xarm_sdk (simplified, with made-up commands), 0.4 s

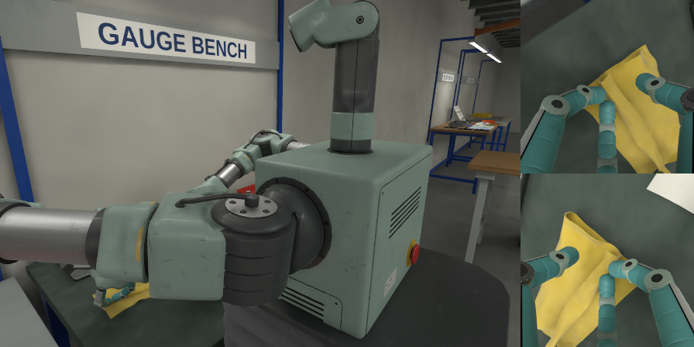R 508 -15 896, 45 -2 -89, -89 3 -45, 25, tips 0 -41 147, 9 5 147, -9 5 146. L 512 193 897, 45 -2 -89, 89 -3 45, 25, tips 0 41 147, 9 -5 147, -9 -5 146. Base. Camera -167 452 1372, 62 -74 -26, -77 -64 0
right.set_servo_cartesian([508.2, -14.7, 896.4, -153.5, -0.1, -91.9])
right.set_gripper_position(150)
right.move_thumb(0.0, -41.3, 146.8)
right.move_index(8.6, 5.4, 146.8)
right.move_middle(-8.9, 5.0, 146.5)
left.set_servo_cartesian([512.0, 193.5, 896.9, 153.4, 0.4, 87.9])
left.set_gripper_position(150)
left.move_thumb(0.0, 41.5, 146.7)
left.move_index(9.0, -5.0, 146.6)
left.move_middle(-8.5, -4.9, 146.5)
base.move(0.0, 0.0, 0.0)

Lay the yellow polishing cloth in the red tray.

right.set_servo_cartesian([503.7, -14.4, 912.7, -158.5, -0.1, -92.0])
right.set_gripper_position(149)
right.move_thumb(0.0, -41.7, 146.8)
right.move_index(8.4, 5.2, 146.7)
right.move_middle(-8.3, 5.1, 147.1)
left.set_servo_cartesian([506.8, 193.5, 913.4, 158.5, 0.4, 87.9])
left.set_gripper_position(147)
left.move_thumb(0.0, 41.6, 146.6)
left.move_index(9.0, -5.0, 146.8)
left.move_middle(-8.0, -5.0, 146.9)
base.move(0.0, -0.1, 0.0)
